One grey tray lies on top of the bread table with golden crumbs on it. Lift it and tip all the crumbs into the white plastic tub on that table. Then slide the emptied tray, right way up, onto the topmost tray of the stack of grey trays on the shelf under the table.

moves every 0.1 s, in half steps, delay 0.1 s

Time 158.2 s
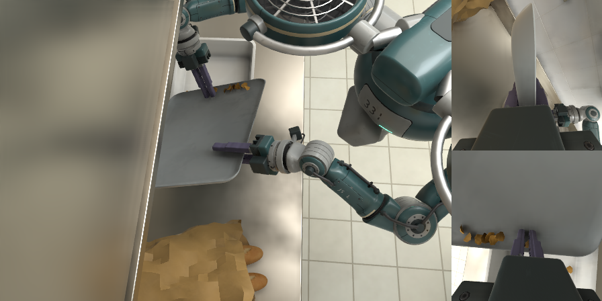C567 R479761404528585455406533503007e516712445 L487726346415544528470415544018e584716302

R498494524
R499496526
R500500523
R501504521
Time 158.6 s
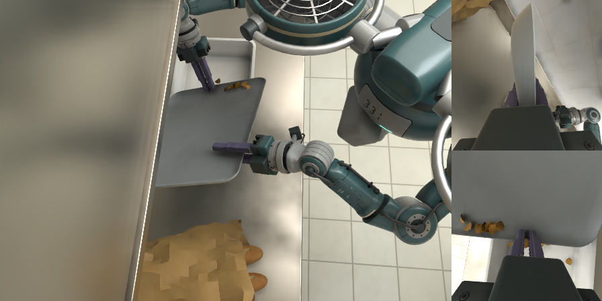C567 R479760409528585455406533503007e517711447 L487726346415544528470415543018e584716302

R502504518
R500494517
R491478512
R492478507
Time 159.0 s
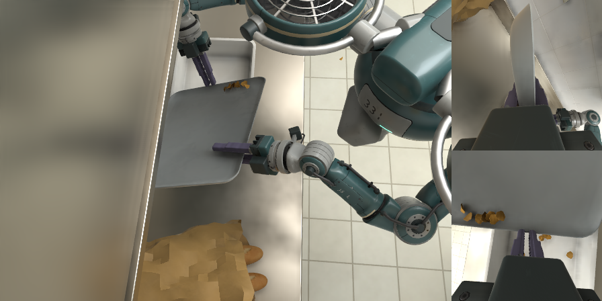C567 R480761413528585455406533503007e517710448 L487726346415544528470415543018e584716302

R496488501
R500498500
hold
hold
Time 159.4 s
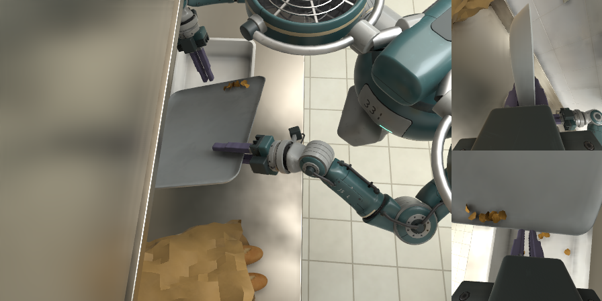C567 R478758414528585455406533503007e517709447 L487726346415544528470415543018e584716302

hold
hold
hold
hold
